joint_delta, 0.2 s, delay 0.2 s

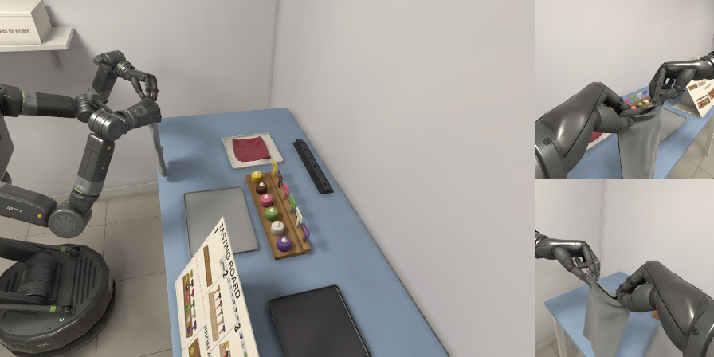R joints 67 16 -17 96 59 -75 25, 588 -48 1143, 17 68 -71, 83 29 48, 0, tips 15 41 125, 23 50 125, 7 49 127, -10 43 56, -22 42 51. L joints 68 20 -20 96 63 -72 26, 588 51 1142, 17 -69 -71, -82 30 -49, 0, tips 14 -38 126, 25 -51 126, 6 -50 127, -10 -43 56, -22 -42 51. Torso joints 233. Base. Camera 634 -1118 1770, 26 71 -66, 96 -29 7

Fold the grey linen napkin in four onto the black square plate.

Rt505536480i495482491m497481487r500500500l501500500 L501500500502500499502500t505459479i493519491m497520488r500500500l500500500
